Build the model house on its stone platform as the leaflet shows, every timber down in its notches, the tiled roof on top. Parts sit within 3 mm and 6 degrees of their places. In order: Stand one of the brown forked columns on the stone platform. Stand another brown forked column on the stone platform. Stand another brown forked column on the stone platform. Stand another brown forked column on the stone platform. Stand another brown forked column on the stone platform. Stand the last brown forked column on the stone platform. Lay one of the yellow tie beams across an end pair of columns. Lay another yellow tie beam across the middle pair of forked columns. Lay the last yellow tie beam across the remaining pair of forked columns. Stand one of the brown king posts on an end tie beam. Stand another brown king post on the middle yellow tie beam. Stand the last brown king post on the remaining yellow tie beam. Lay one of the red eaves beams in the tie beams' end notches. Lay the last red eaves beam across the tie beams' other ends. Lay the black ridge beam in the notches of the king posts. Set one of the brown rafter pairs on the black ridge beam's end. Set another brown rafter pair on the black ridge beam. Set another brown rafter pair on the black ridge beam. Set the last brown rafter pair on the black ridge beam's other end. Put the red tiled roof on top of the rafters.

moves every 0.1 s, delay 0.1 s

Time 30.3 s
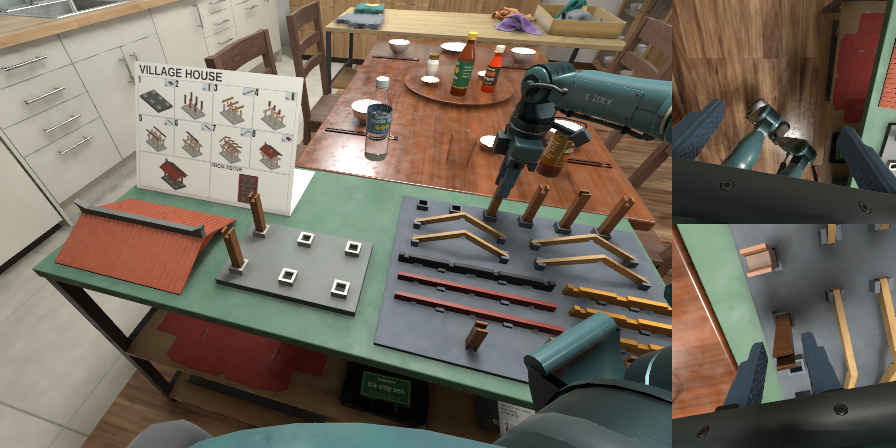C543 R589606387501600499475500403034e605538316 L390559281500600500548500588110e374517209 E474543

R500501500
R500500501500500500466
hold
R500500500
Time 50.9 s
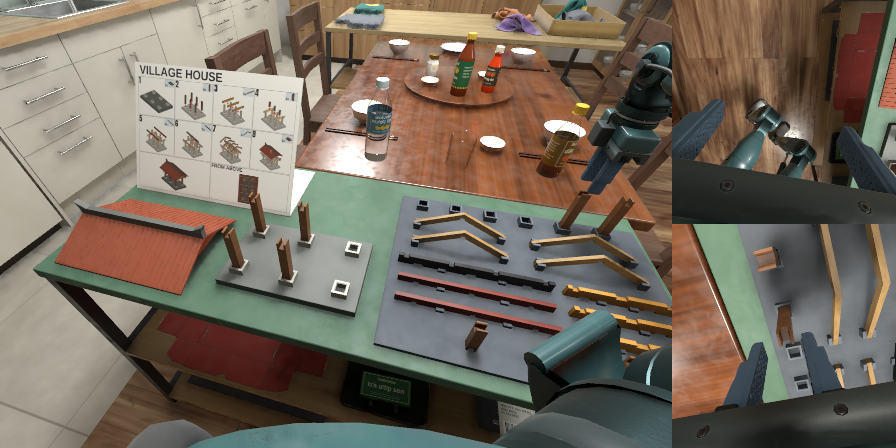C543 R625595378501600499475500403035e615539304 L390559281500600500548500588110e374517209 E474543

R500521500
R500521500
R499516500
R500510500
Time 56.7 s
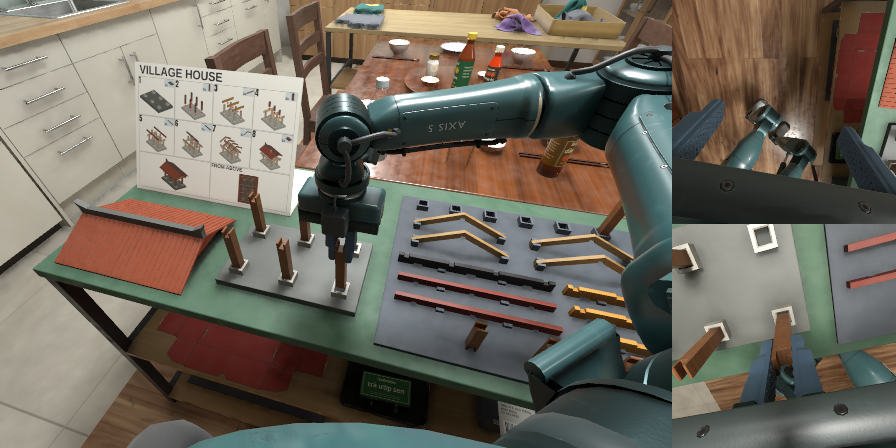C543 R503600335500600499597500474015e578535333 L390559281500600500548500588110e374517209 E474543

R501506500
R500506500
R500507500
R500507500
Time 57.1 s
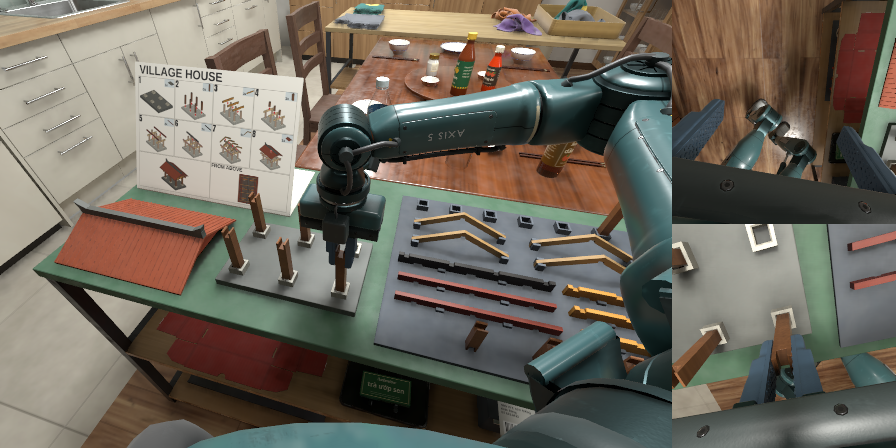C543 R503603335500600499597500474015e578536333 L390559281500600500548500588110e374517208 E474543

R500506500
hold
hold
R500501500500500500514
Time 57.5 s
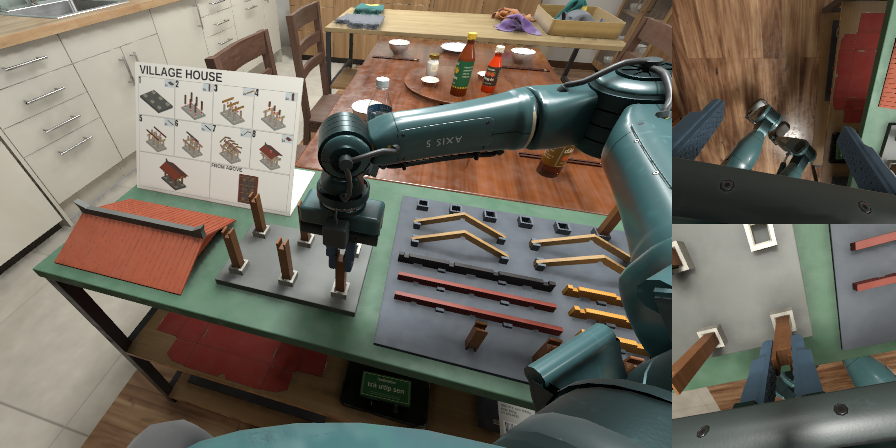C543 R503604335500600499597500474015e577537333 L390559281500600500548500588110e374517209 E474543

hold
hold
hold
hold
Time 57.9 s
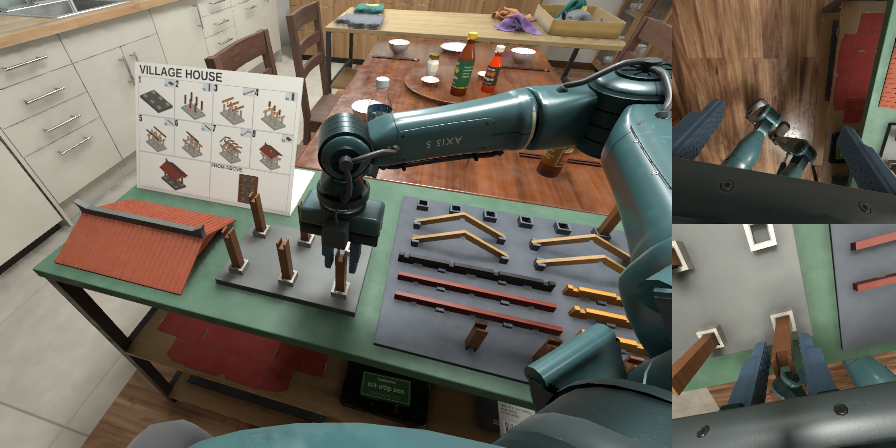C543 R503605335500600499597500474029e577537333 L390559281500600500548500588110e374517209 E474543

hold
R500489500
R500479500500500500505
R501472500e502486498
R505471501e507484496
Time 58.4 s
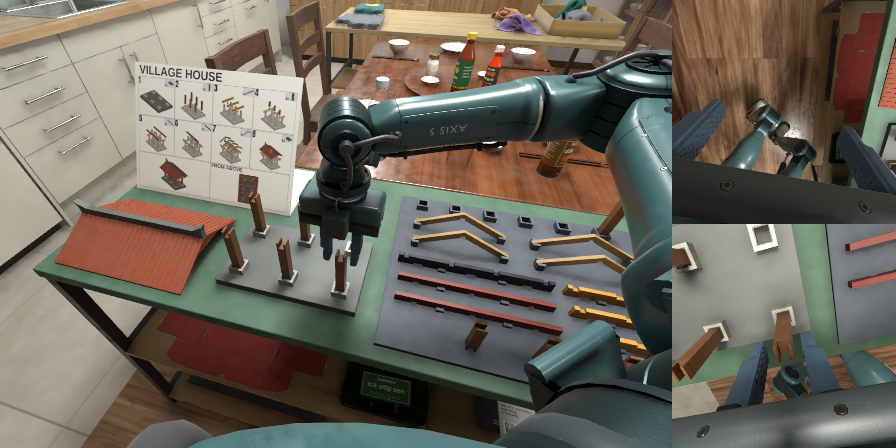C543 R503597335500600499597500474034e578533332 L390559281500600500548500588110e374517209 E474543

R514478503500502500500e514491493
R524489506500505500500
R536497510500511500500
R546500513500516500500
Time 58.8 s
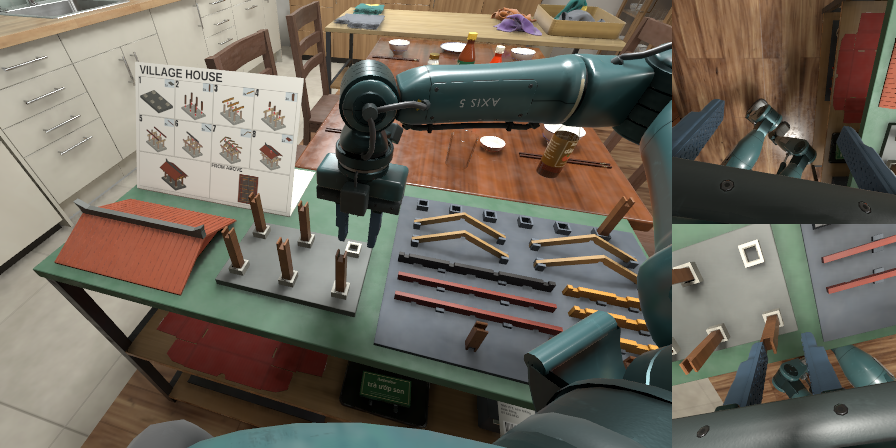C543 R514591338500600499594500465034e589532327 L390559281500600500548500588110e374517208 E474543

R551502513499517499500
R553502513499517499500
R553502514500518500500
R552502514500518499500
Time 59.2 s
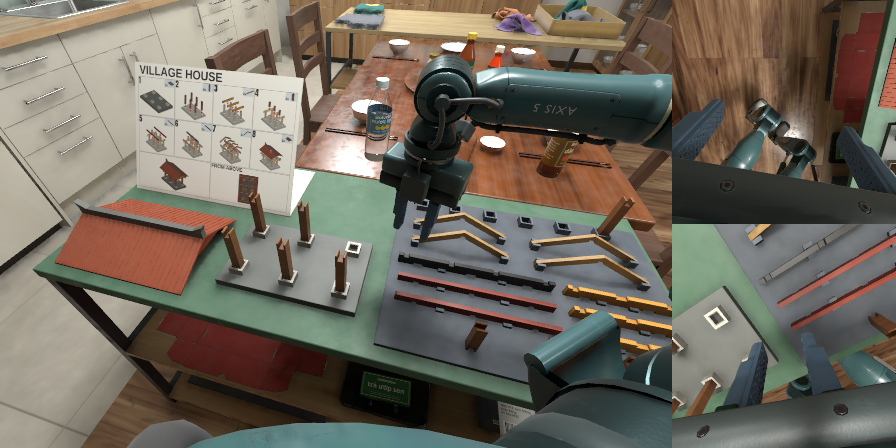C543 R537591344499600499581500441034e606536314 L390559281500600500548500588110e374517208 E474543

R552502514500518499500
R552502514500518499500
R553502514500518499500
R552502514500518500500
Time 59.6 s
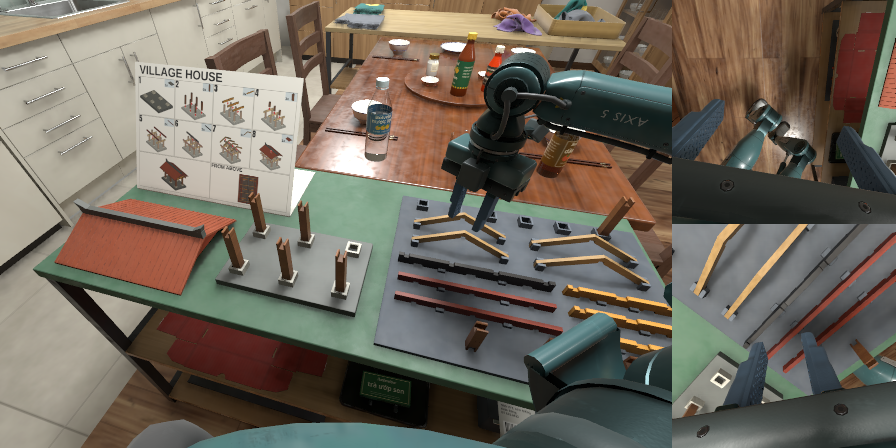C543 R561592351500600499561499421034e616540301 L390559281500600500548500588110e374517209 E474543

R552502514500518500500
R552501514500518499500
R552501514500518499500
R552502514500518499500e505506488 Le500500500
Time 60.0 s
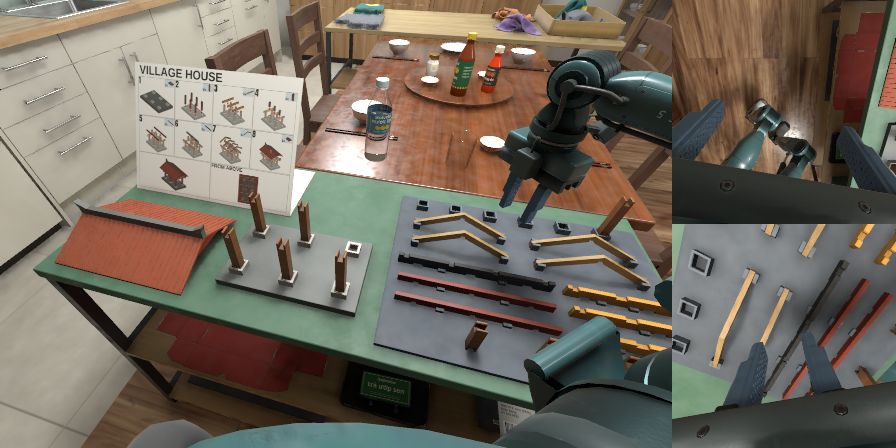C543 R584593357500600498537498407034e621541292 L390559281500600500548500588110e374517208 E474543

R553502514501518499500
R552502515501518500500
R552502515500518499500
R552502515500518499500
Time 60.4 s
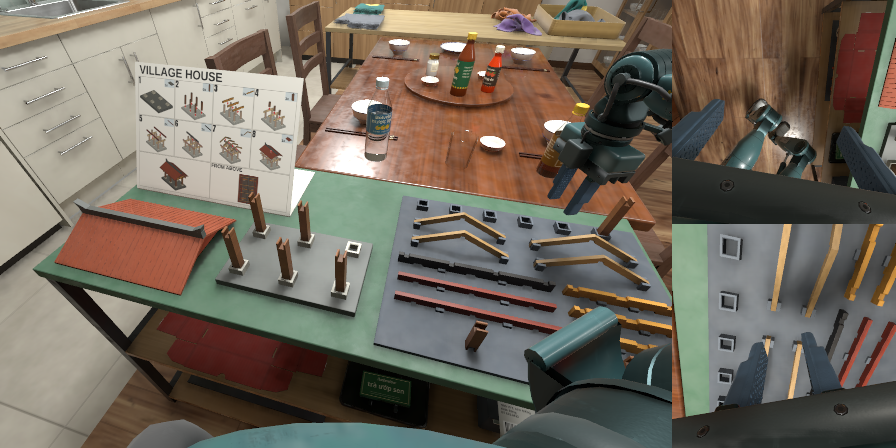C543 R608594363500600498509498400034e622542290 L390559281500600500548500588110e374517209 E474543

R552502515500518499500
R551502514501517499500
R549501514501517499500
R546501514500515499500
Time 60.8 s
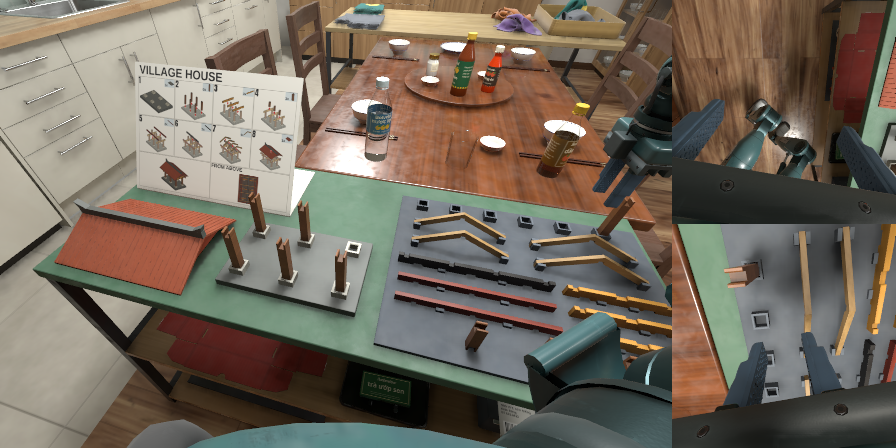C543 R631594369501600498482499402034e620541295 L390559281500600500548500588110e374517209 E474543

R536502512500509499500
R525502509
R513500505
hold
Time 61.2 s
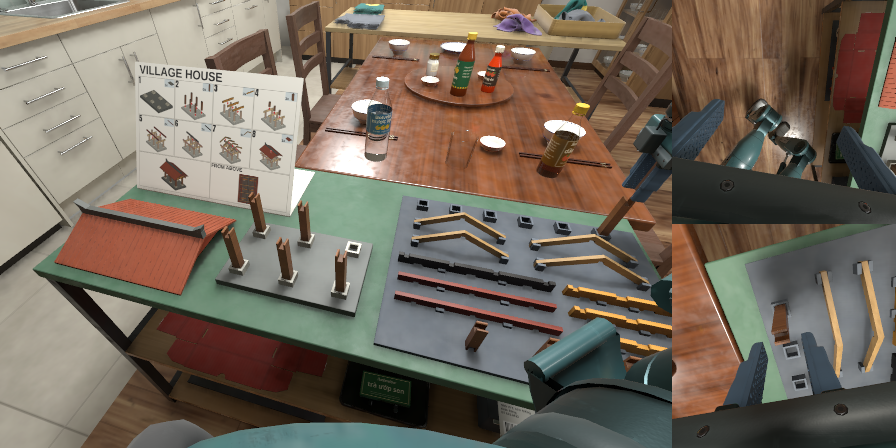C543 R643595372501600498474498403034e615540303 L390559281500600500548500588110e374517208 E474543

hold
hold
R500509500
R500517500
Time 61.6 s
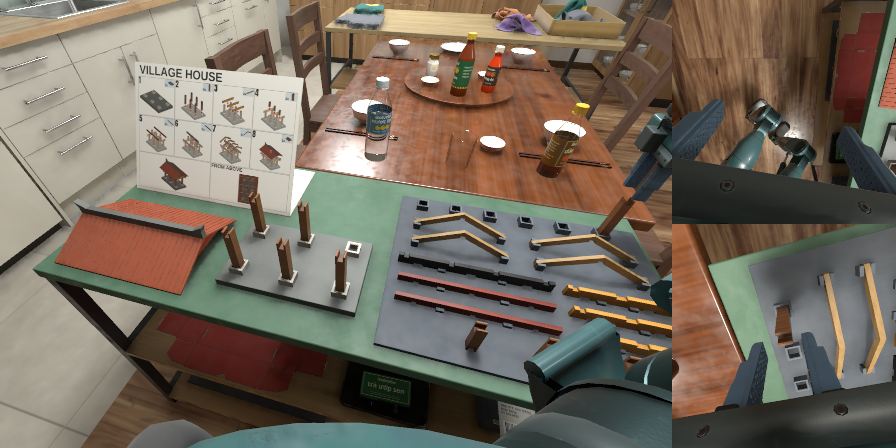C543 R643596373501600498474499403034e615540303 L390559281500600500548500588110e374517209 E474543

R500521500
R500520501
R500516500
R500511500
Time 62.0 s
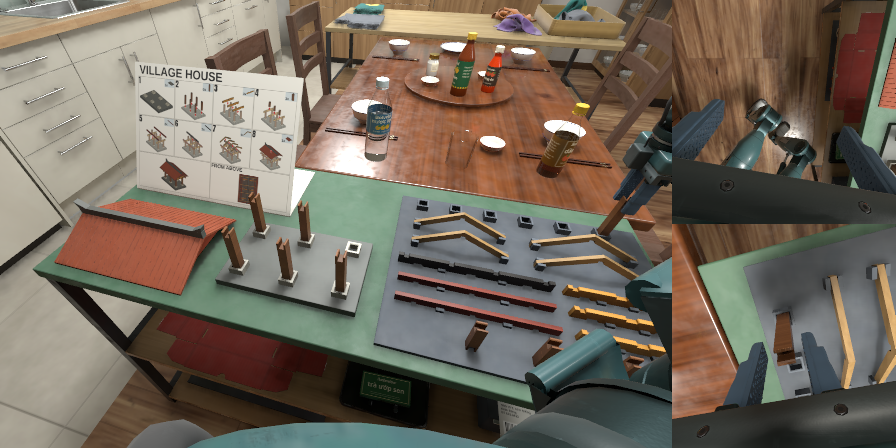C543 R643605373502600498475499403034e614541304 L390559281500600500548500588110e374517208 E474543

R500505500
hold
R500500500
R500500500500501500466
hold
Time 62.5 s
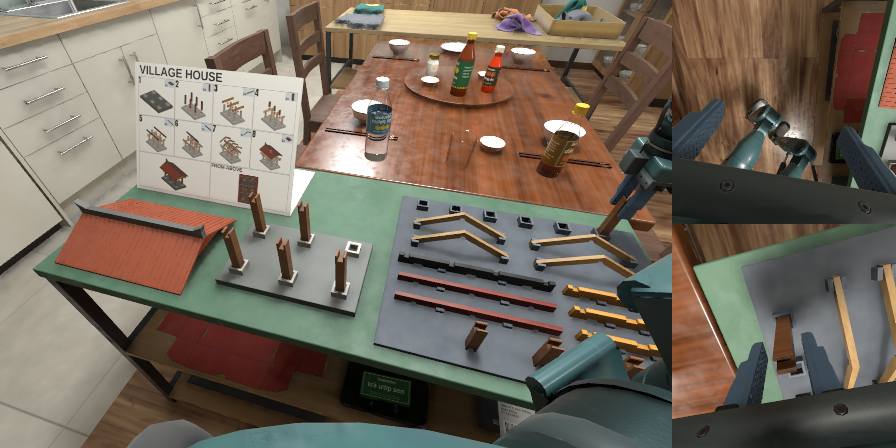C543 R643606373502600498474499403034e614541304 L390559281500600500548500588110e374517209 E474543

hold
hold
hold
hold
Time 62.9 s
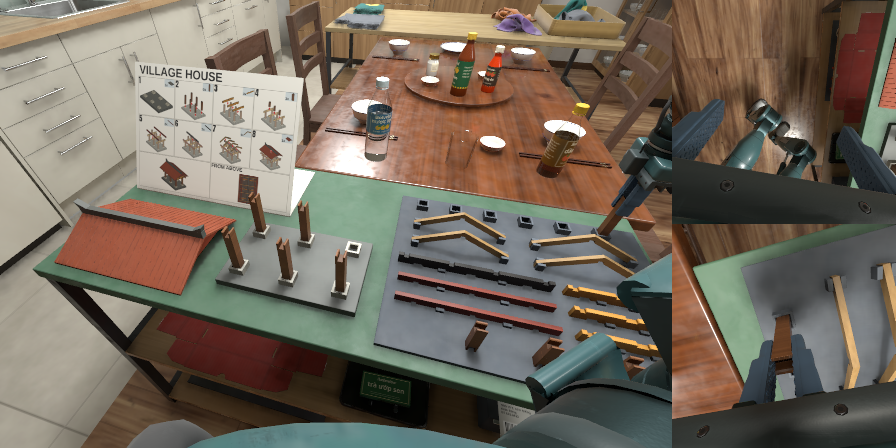C543 R643606373502600498474499404016e614541304 L390559281500600500548500588110e374517209 E474543

R500495500
R500487500
R500477500
R500468499
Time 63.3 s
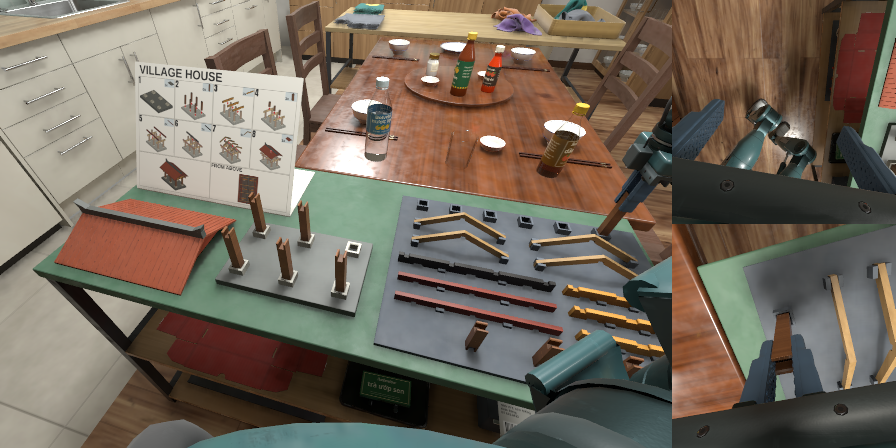C543 R643600373501600498474499404016e615540304 L390559281500600500548500588110e374517208 E474543

R500468499500499500500
R500474500
R500484500
R500493500
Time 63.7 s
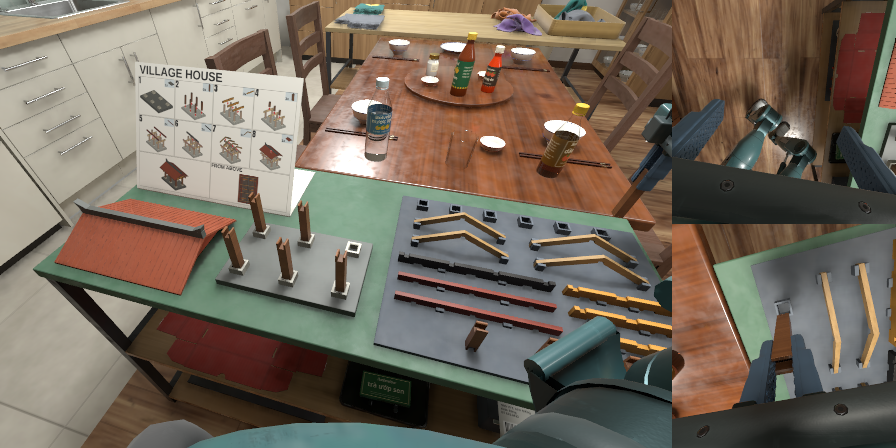C543 R643589373501600499474499403016e615539303 L390559281500600500548500588110e374517209 E474543

hold
hold
hold
R491500499
R480499498
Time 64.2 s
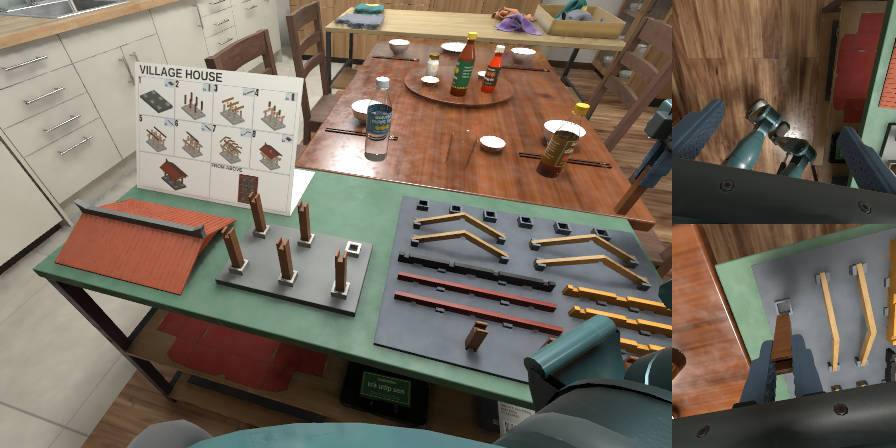C543 R641588372501600499474499403016e615539302 L390559281500600500548500588110e374517208 E474543

R468498497
R458497496
R452497495
R449497494
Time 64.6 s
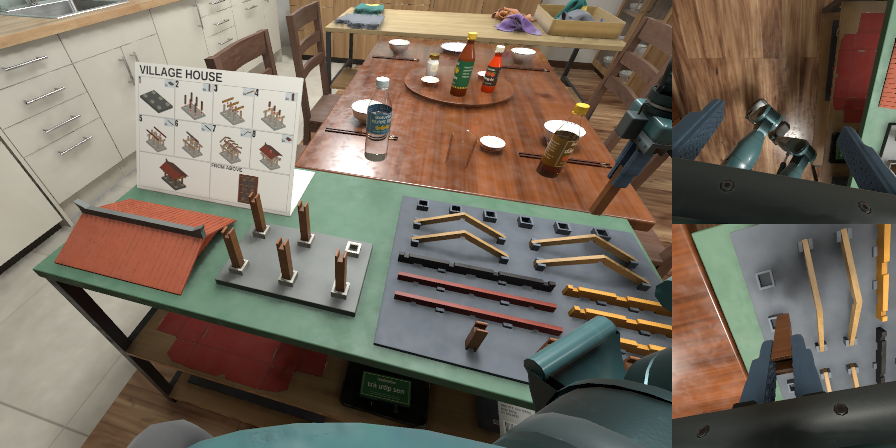C543 R624588371502600499474500403016e619540297 L390559281500600500548500588110e374517209 E474543

R447497494
R447497495
R448497495
R448497495
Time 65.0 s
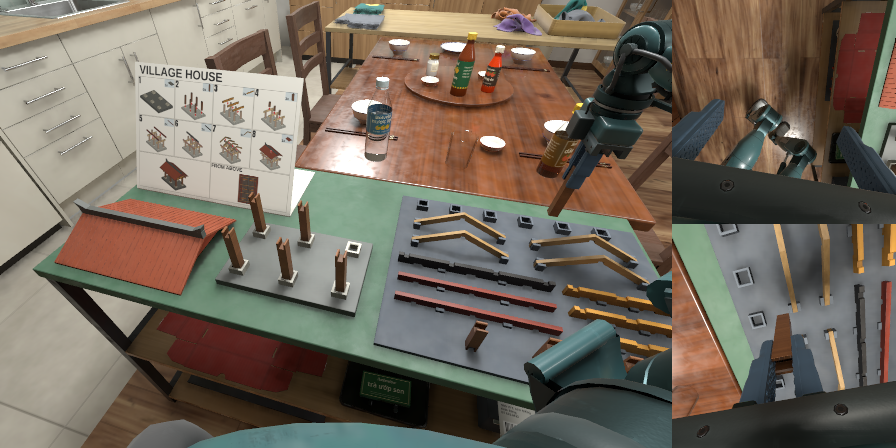C543 R601586368502600499474500403016e619540297 L390559281500600500548500588110e374517209 E474543

R448497495
R448497495
R448497495
R448497496
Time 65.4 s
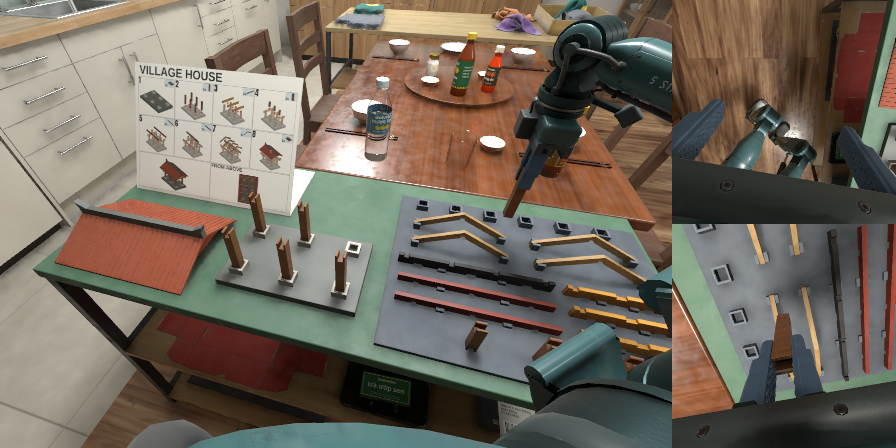C543 R577585366501600499474500403016e615539303 L390559281500600500548500588110e374517209 E474543

R448498496e485495520
R449501495e483494521
R449506495e481496522
R449510495e479498523
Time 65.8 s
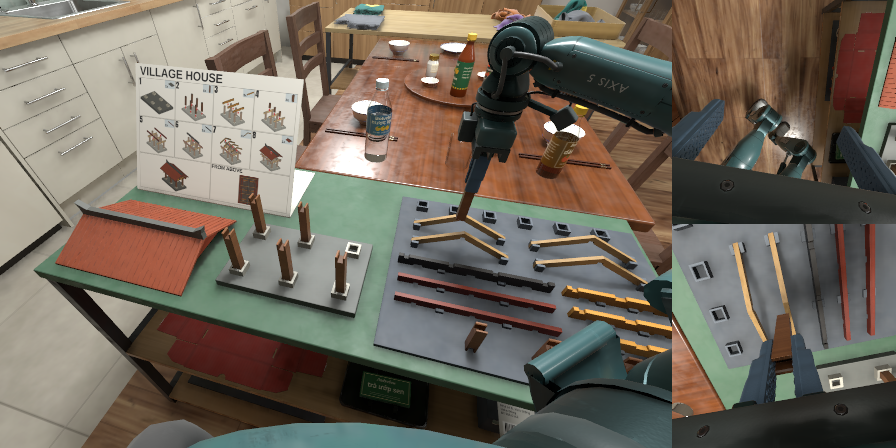C543 R554586364501600499474500403016e608537313 L390560281500600500548500588110e374517209 E474543

R450512496e477499523
R450514496e473498524
R450514496
R451513496
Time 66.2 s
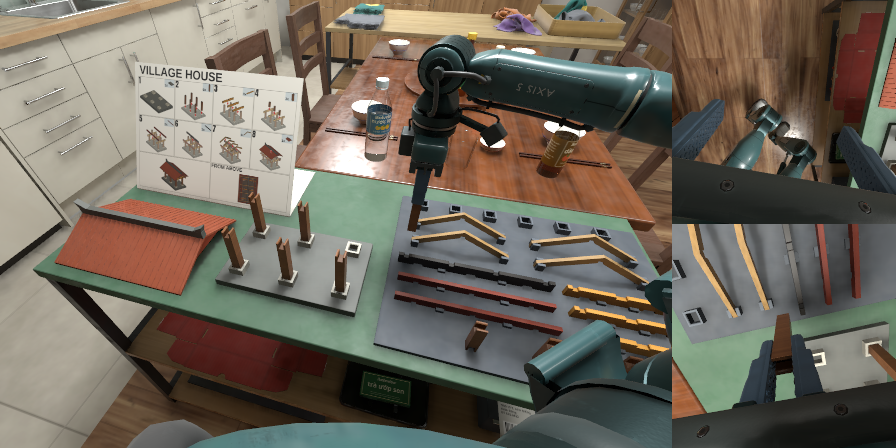C543 R532592362501600499474500403016e595537323 L390559281500600500548500588110e374517208 E474543

R453514495
R457513496
R466510497
R476507498
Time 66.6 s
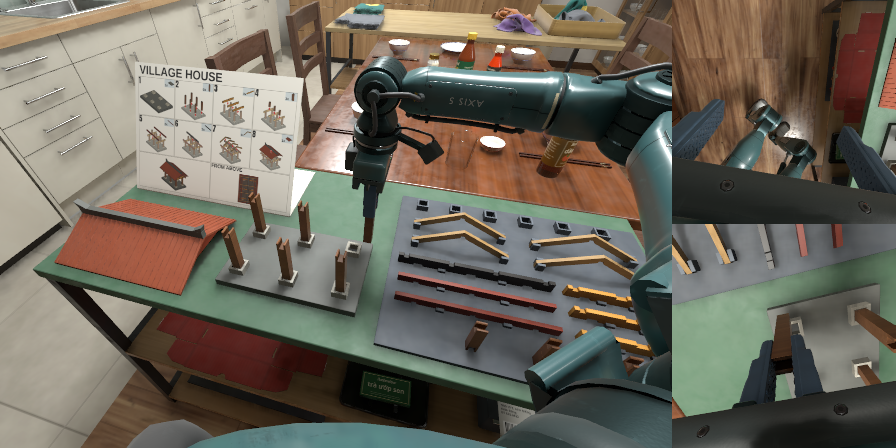C543 R513598360501600499474500403016e582538331 L390559281500600500548500588110e374517208 E474543

R487504499
hold
hold
hold
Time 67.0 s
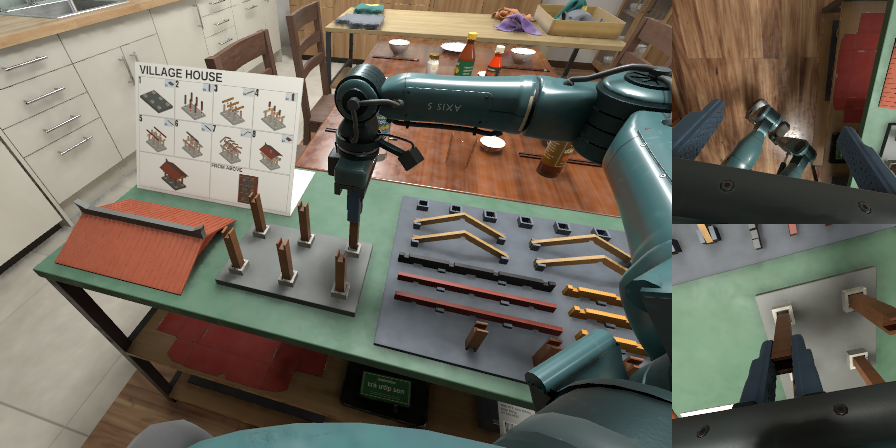C543 R510599360501600499474500403016e579539332 L390559281500600500548500588110e374517209 E474543

hold
R500504500
R500508500501499500500
R499508500
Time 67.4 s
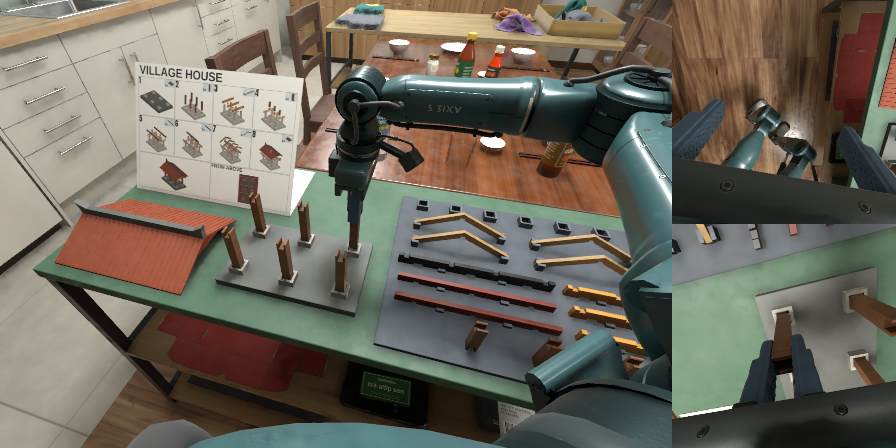C543 R510600359501600500475500403016e579540332 L390559281500600500548500588110e374517209 E474543

R500506500
R500506500
R500507500
R500507500
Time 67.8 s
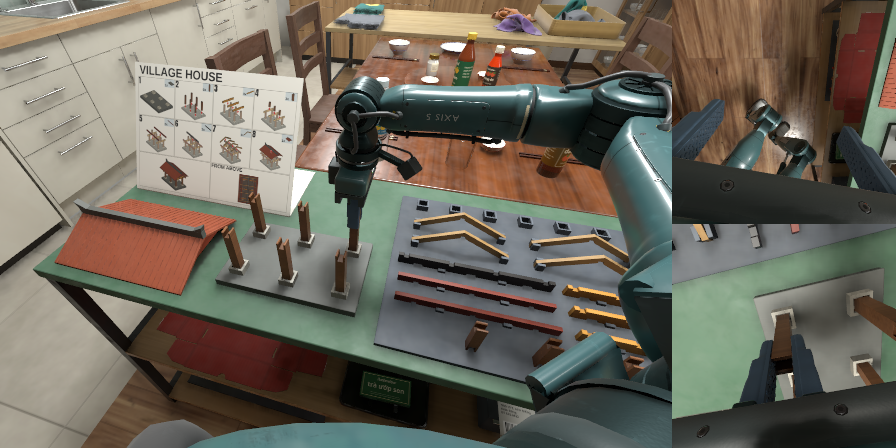C543 R510603359501600500475500403016e579541332 L390559281500600500548500588110e374517208 E474543

R500506500
hold
hold
R500501500500500500514
hold
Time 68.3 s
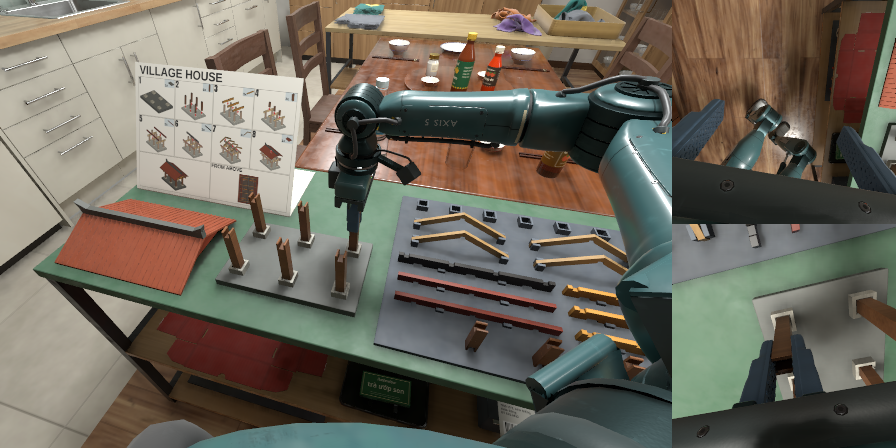C543 R510605359501600500475500403016e579541332 L390559281500600500548500588110e374517209 E474543

hold
hold
hold
hold
R500494500
